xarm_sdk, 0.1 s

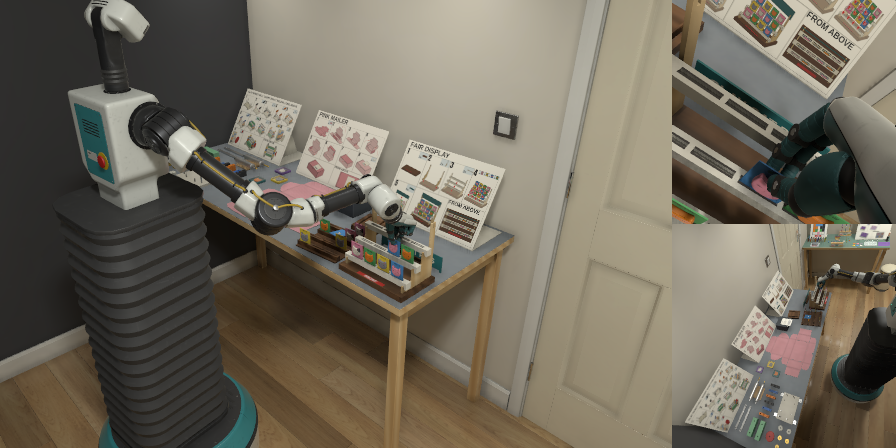R 513 -553 944, 6 13 -99, 100 -1 6, 0, tips 14 40 124, 23 53 125, 6 52 125, -10 43 56, -22 42 51. Base. Camera -744 -1406 1798, 67 58 -47, 66 -76 0
arm.set_servo_cartesian([512.8, -553.1, 944.0, 176.4, -7.7, 90.1])
arm.set_gripper_position(0)
arm.move_thumb(14.4, 40.5, 124.2)
arm.move_index(22.6, 53.3, 124.9)
arm.move_middle(5.7, 51.5, 125.1)
arm.move_ring(-9.8, 43.2, 55.7)
arm.move_little(-22.3, 41.9, 50.6)
base.move(0.0, 0.0, 0.0)

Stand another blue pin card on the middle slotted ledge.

arm.set_servo_cartesian([512.5, -553.0, 944.9, 176.4, -7.7, 90.1])
arm.move_thumb(14.4, 39.5, 124.2)
arm.move_index(22.6, 52.3, 124.9)
arm.move_middle(5.7, 50.5, 125.1)
arm.move_ring(-9.9, 43.4, 55.6)
arm.move_little(-22.0, 41.9, 50.5)
base.move(0.0, 0.2, 0.0)
